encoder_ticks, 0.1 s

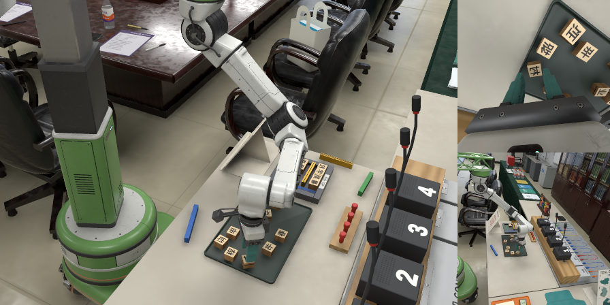R joints 23 52 79 84 -51 -95 -115, 484 -468 63, 0 0 -100, -22 98 0, 39. Torso joints 483. Base. Camera 429 -1313 1042, -1 80 -61, 100 3 3
2315,2641,2948,3007,1467,969,742,39,483,0,0,2048

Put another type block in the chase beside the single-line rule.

2313,2628,2955,2997,1480,984,749,39,483,0,0,2048
